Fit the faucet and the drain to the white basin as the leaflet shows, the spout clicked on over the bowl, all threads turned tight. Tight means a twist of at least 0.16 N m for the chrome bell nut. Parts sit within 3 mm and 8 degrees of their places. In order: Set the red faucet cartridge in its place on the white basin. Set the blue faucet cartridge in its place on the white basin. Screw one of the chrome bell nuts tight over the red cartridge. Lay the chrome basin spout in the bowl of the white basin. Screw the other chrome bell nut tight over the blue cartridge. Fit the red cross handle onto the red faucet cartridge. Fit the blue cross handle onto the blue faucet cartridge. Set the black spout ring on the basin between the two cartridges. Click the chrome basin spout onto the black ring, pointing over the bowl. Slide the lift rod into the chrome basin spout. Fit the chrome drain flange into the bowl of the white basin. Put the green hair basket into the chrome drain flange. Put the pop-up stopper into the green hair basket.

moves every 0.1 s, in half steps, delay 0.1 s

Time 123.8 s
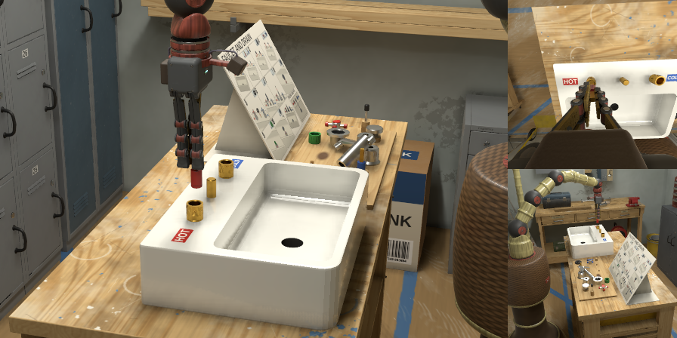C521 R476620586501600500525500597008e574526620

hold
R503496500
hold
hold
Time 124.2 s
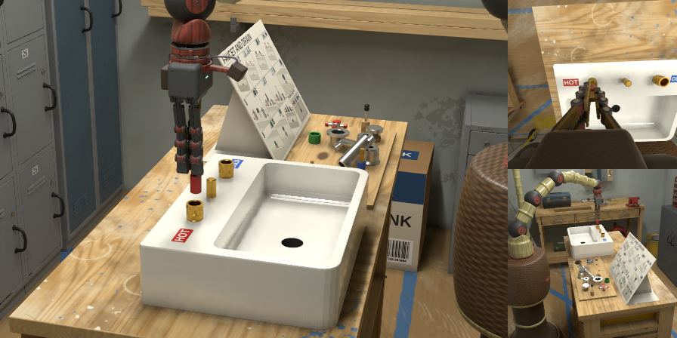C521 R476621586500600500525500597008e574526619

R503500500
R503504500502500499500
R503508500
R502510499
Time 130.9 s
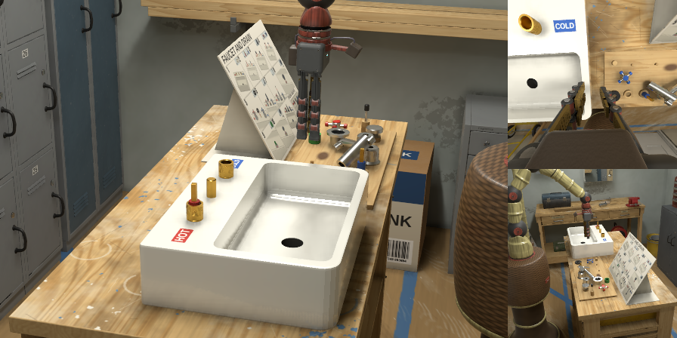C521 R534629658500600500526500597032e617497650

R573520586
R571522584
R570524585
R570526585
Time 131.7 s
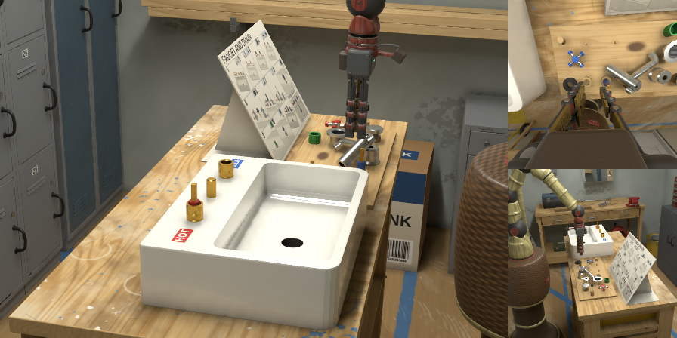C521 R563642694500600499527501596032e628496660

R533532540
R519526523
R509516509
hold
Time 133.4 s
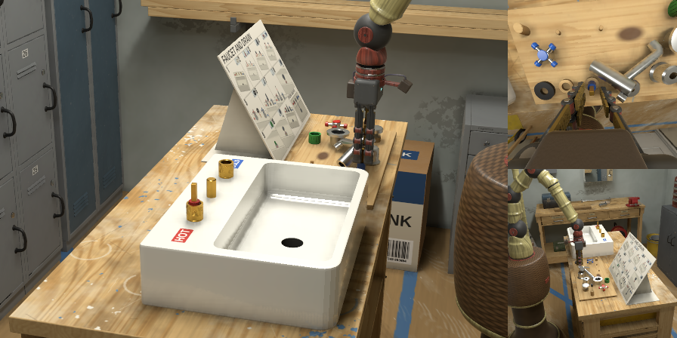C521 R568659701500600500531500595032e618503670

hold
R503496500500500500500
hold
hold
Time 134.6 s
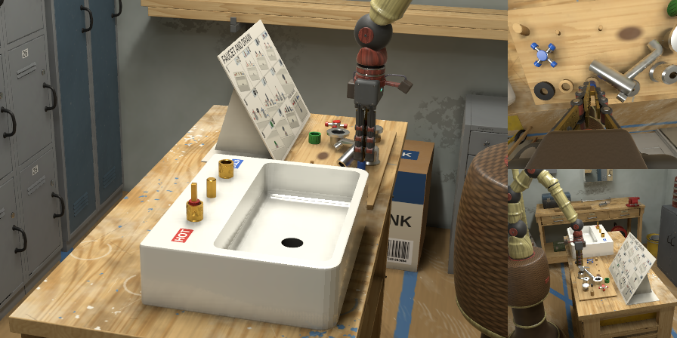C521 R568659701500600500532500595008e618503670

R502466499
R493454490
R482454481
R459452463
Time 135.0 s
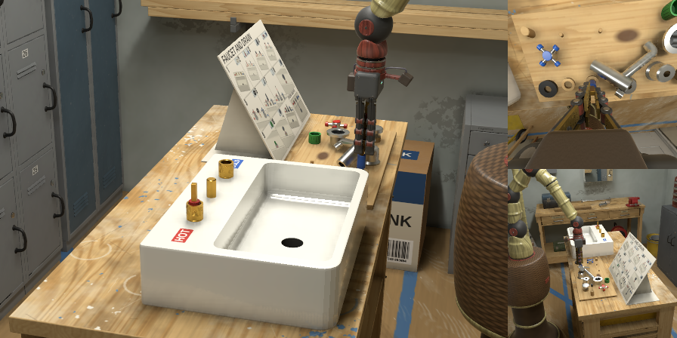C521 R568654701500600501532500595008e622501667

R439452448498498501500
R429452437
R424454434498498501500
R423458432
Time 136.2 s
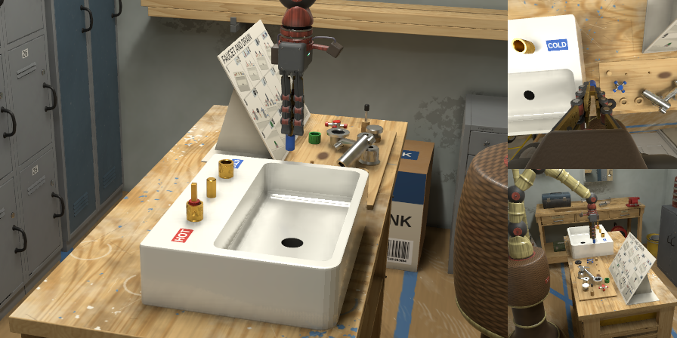C521 R522629661501600501529499596008e609500651

R421472429
R422474430500498503500
R426478432
R437484442
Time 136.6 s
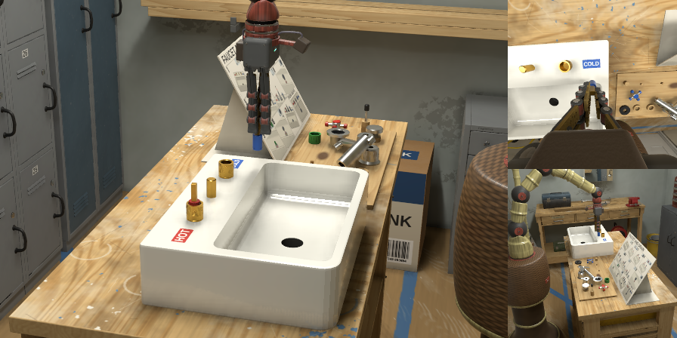C521 R505624646501600501527499596008e598505646

R449492452
R467500470
R483506483
R495502493
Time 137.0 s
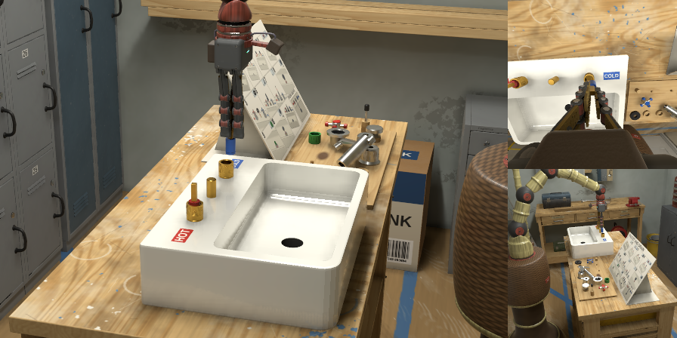C521 R493623635500600501527499596008e590510642

R502498499498500501500
R503496500
hold
hold
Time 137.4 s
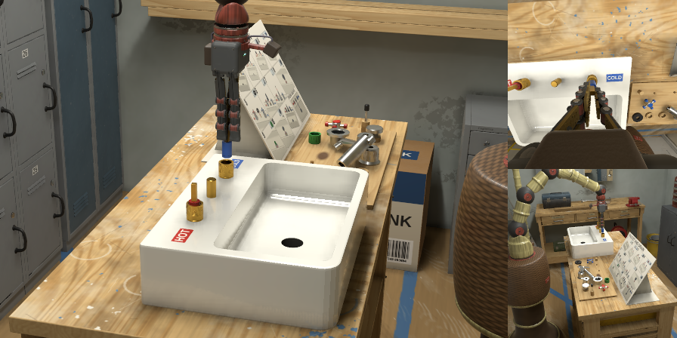C521 R492624634500600500527500596008e589511642

R503502500
R503506500500498500500
R503508500
R503508500
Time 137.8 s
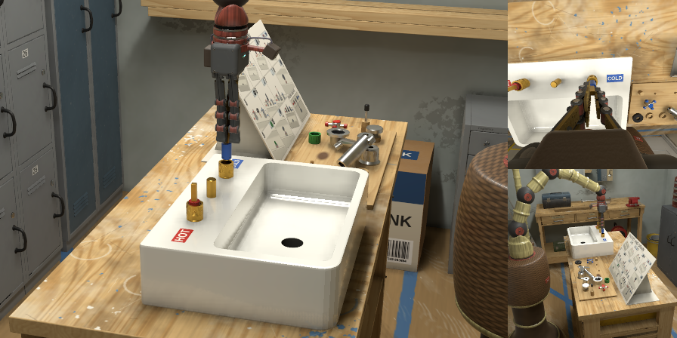C521 R492625634500600500526500597008e588511642

R503508500
R504508502
R504506502
R504508499
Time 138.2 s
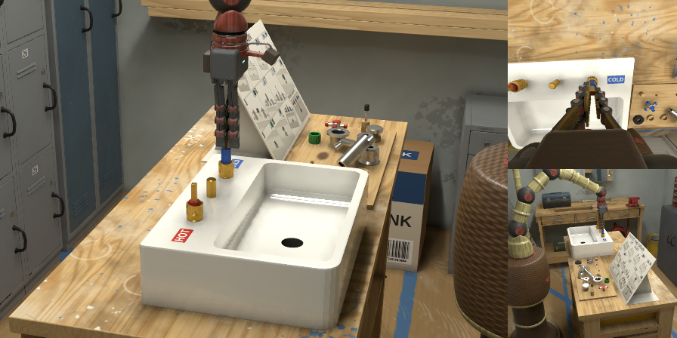C521 R492627634500600500526500597008e587512642

R504512499
R504516499500500500500
R503516500
R506518501
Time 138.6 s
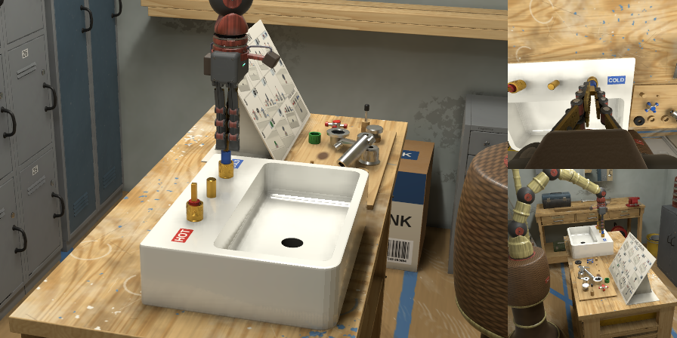C521 R492629634499600500526500597008e587512641

R506520501
R506520501
R504520499
R504520499
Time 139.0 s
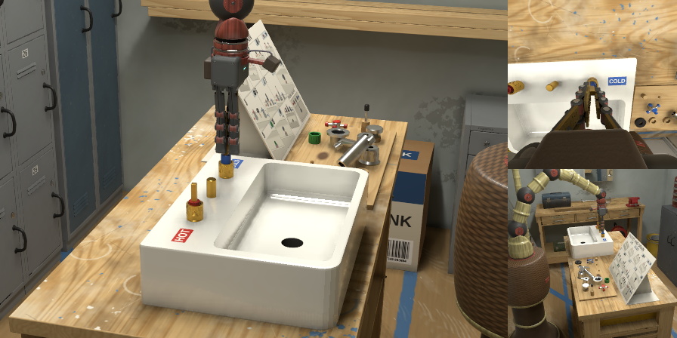C521 R492631634499600500526500597008e586513641

R506520501
R506520501
R506520501
R504522499
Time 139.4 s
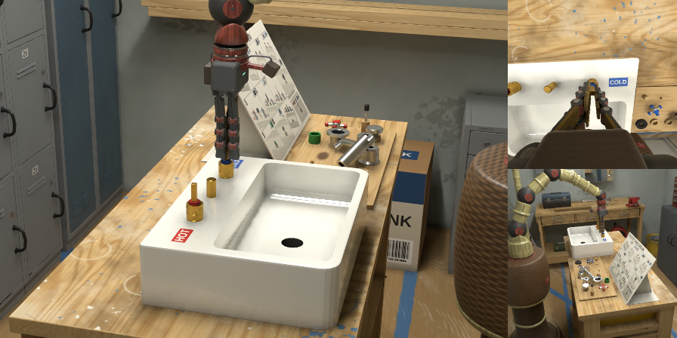C521 R492633634499600500526500597008e585514641

R504526499
R500498500500500500500
R503498500
hold
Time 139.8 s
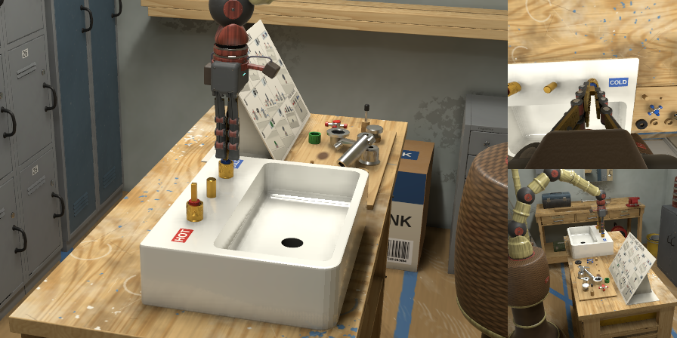C521 R491633634499600501526500597008e585514641

hold
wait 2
R503498500500500500524
R506498501
hold
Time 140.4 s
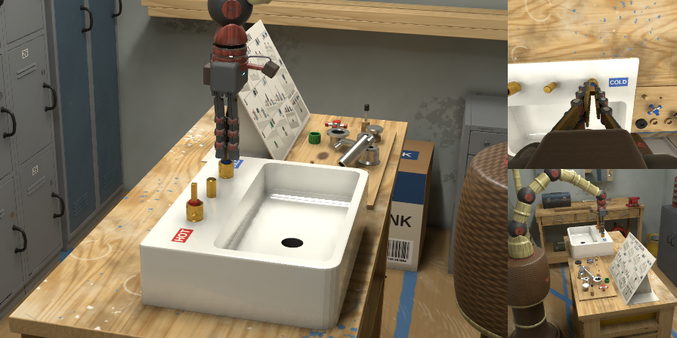C521 R491633634500600501526500597008e585514641

hold
hold
hold
hold
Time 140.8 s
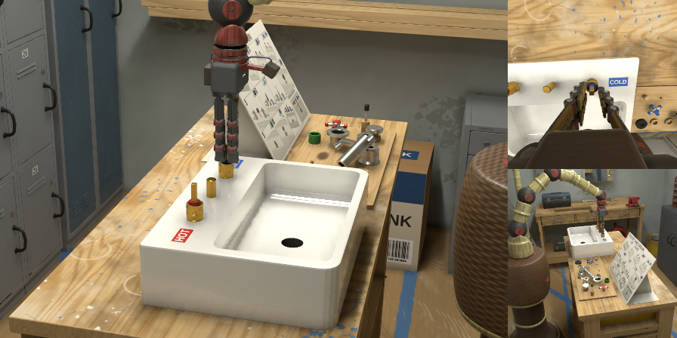C521 R492633635500600500526500597030e585514641

hold
hold
R503486500
R503468500
R505452504
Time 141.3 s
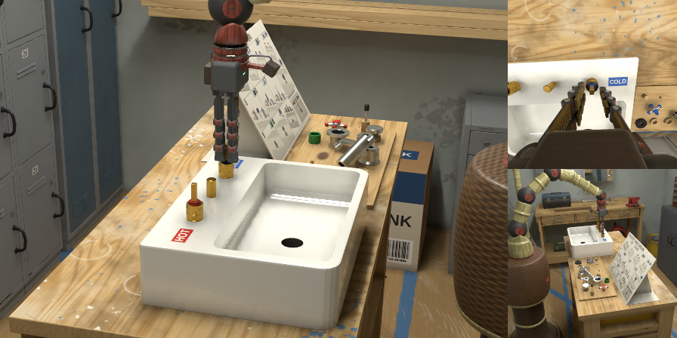C521 R492632635500600501526500597032e586514641

R511444509
R528452529500498500500
R546468555500496500530
R562484578500494500500
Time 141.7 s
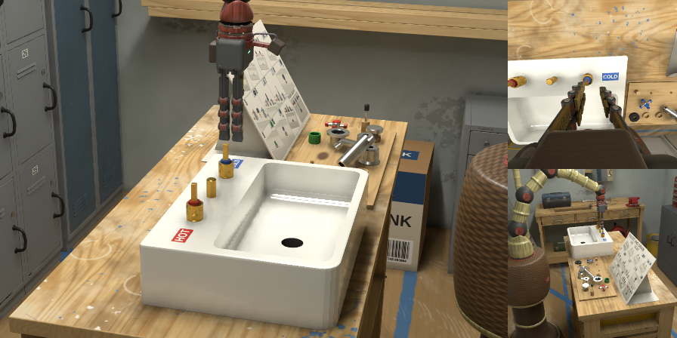C521 R495622639499600501525500597032e591509643

R569494588500490500500
R572502591500488500500
R573508590502488499500
R572512589502490499500
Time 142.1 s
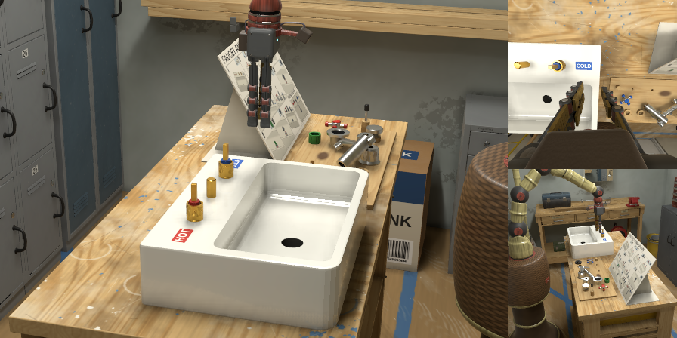C521 R509622657499600500518500598040e602503650

R571512587502490499500
R572514589502488499500
R570516590502488499500
R573518590502488499500
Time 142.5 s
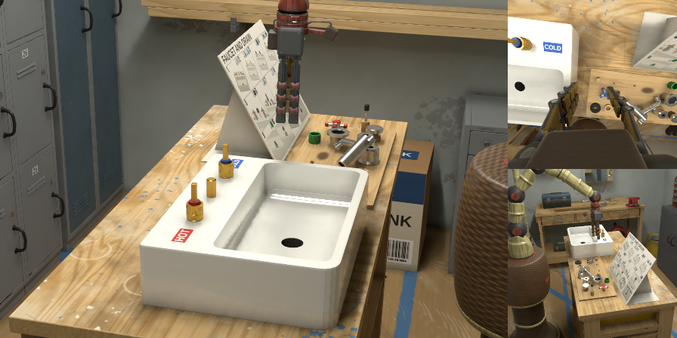C521 R524626676499600500510500600062e611500656

R572520589502488499500
R570520590502490499500
R570522590502490499500
R569524588502488499500
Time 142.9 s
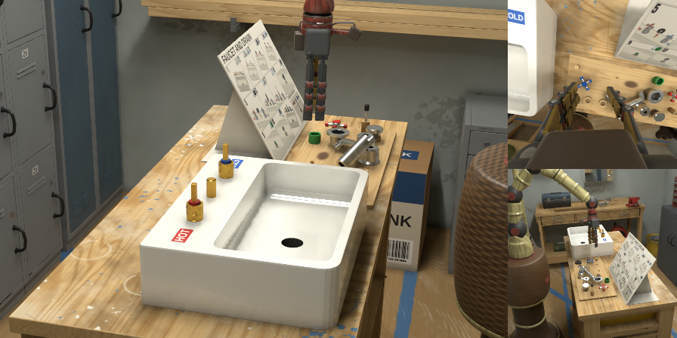C521 R538631695499600499502501600062e617498662

R571526587502488499500
R569526588502488499500
R569528588502488499500
R569532588502490499500
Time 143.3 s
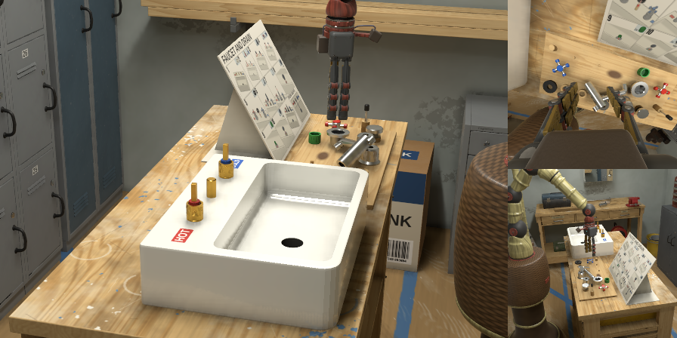C521 R553636714499600499493501600062e620499669

R569534588502490499500
R568536587503488498500
R566540583504488499500
R558542572502492499500
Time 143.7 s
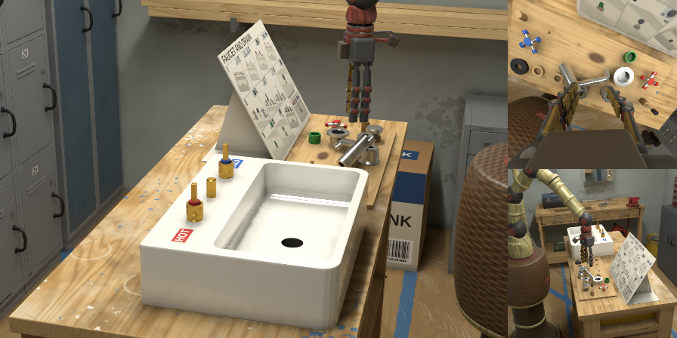C521 R567644732500600499484501599062e622502678

R547540560502496499500
R532536541
R518528522503498500500
R507516507
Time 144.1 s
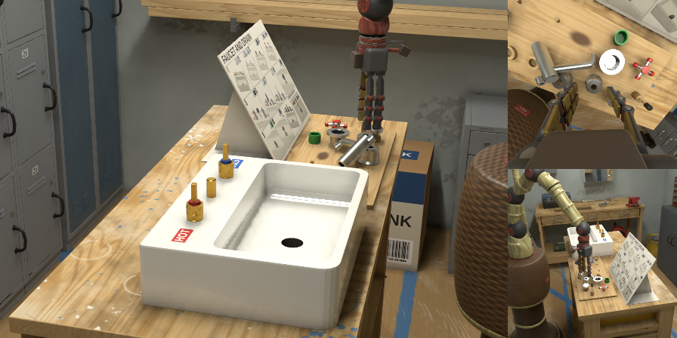C521 R575653743500600499481501598062e621506688

R504504502
hold
hold
hold
hold
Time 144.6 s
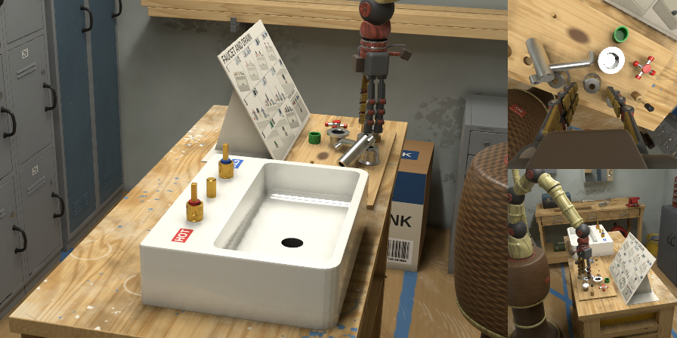C521 R576655744499600500481500598062e621507689

hold
R499498498
hold
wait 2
R500508497
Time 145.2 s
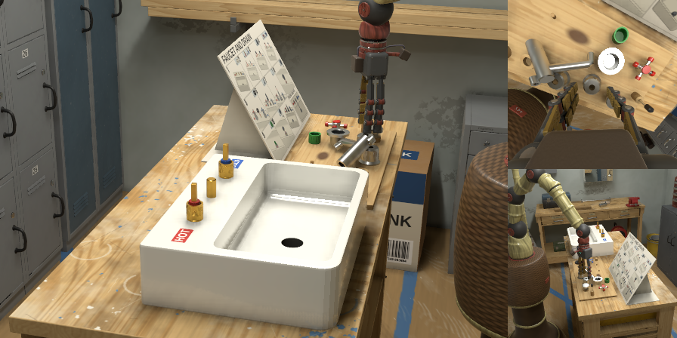C521 R575655744500600500481500598062e621508689

R499522498
R499534498
R500536500
R502530499
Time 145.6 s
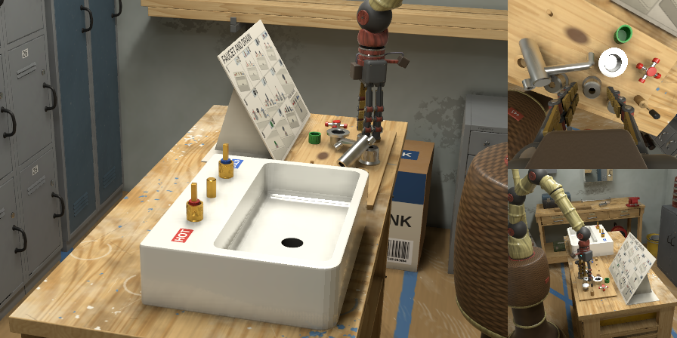C521 R575660744500600500481500598062e619510691

R503520498
R503508498
R502500499
hold
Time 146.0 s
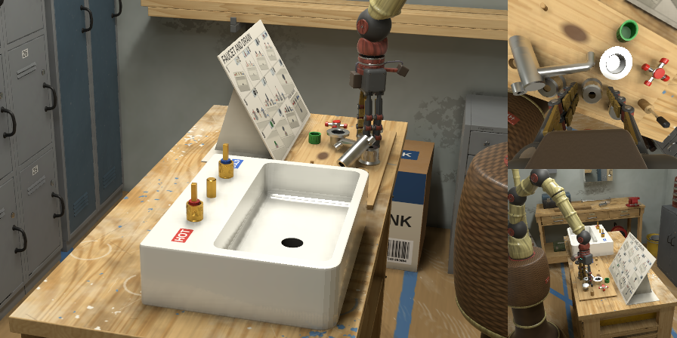C521 R575665744499600500481500598062e617512694

R502498499500500500474
hold
hold
R502496499
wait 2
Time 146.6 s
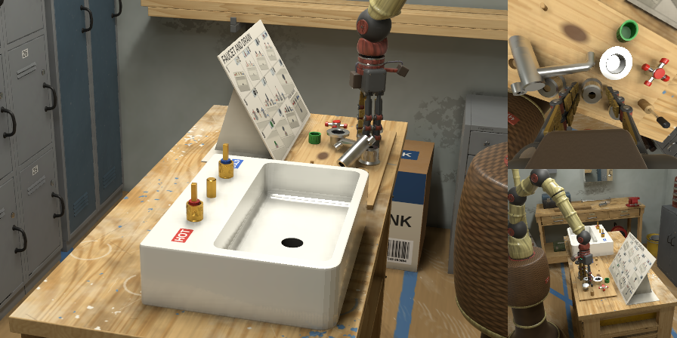C521 R575665744500600500481500598055e617512694

hold
hold
hold
hold
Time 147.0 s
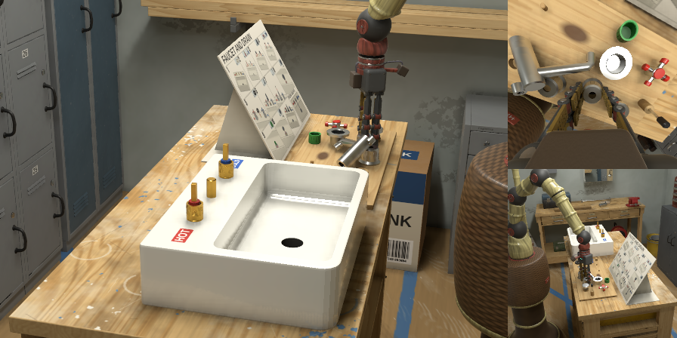C521 R575665744500600500481500598040e617512694

R502496499500500500495
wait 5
R502480499
R499460496
R491432484500494500500
R484416470500486500500
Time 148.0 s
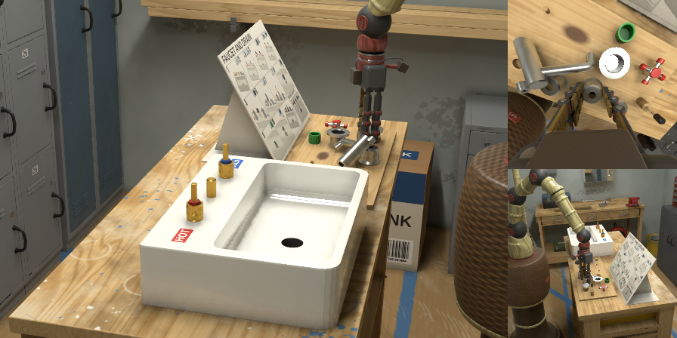C521 R575661744500600500481500598040e618510692

R474416452500476500500
R466426441500468500500
R460440436499462498500
R457446432497460500500
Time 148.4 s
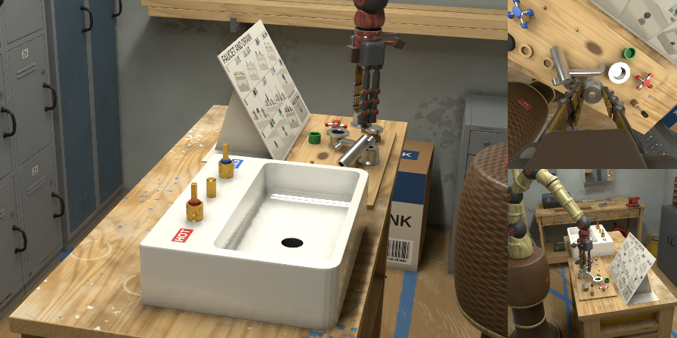C521 R570645735500600501465499594040e623502680

R458454429497460500500
R458458429498460501500
R458462427498460501500
R457464425498460501500
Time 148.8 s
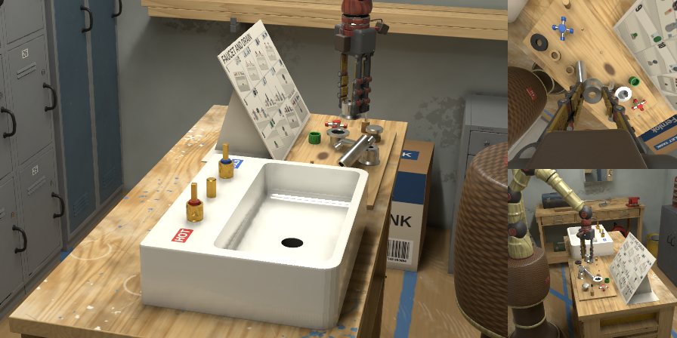C521 R560635720500600500440500580040e624498671

R456468423498462501500
R454470425498462501500
R454472425498460501500
R454474425498460501500
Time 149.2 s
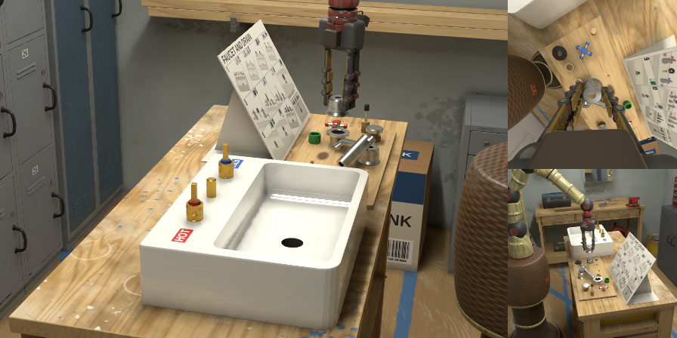C521 R551629704500600501420500560040e625496663

R454474425498460501500
R453476423497460500500
R453478423497460500500
R455480422498460501500
